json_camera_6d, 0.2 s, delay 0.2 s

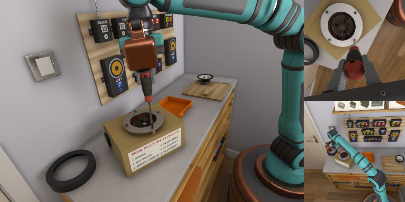R -17 -63 472, 10 88 46, 99 -10 -4, 30. Camera 1301, -10 -88 -46
{"arm": {"position": [-0.017, -0.063, 0.472], "rotation": [-0.011, -0.462, 0.887, 0.995, -0.097, -0.039], "gripper": 0.030}}

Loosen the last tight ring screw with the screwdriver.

{"arm": {"position": [-0.019, -0.063, 0.473], "rotation": [0.866, -0.305, 0.396, 0.490, 0.363, -0.793], "gripper": 0.021}}
